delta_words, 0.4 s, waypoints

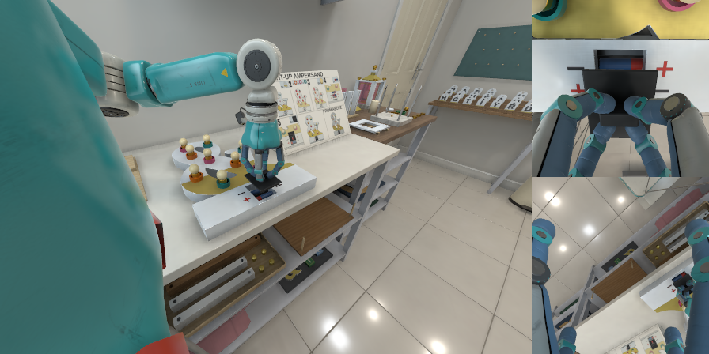R 186 -65 120, 0 100 0, -62 0 78, 126, tips 0 -73 123, 72 0 123, 0 72 123, -72 0 123. L -8 226 347, 0 100 1, 17 -1 99, 16, tips 0 14 121, 15 0 122, 0 -15 123, -15 0 122. Base. Head 52 34. Camera 318, 0 57 82, 100 0 0

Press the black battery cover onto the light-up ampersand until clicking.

R left 1 L left 5 down 31 away 8 close 15t500474480i463500468m500537467r537500467 E499499
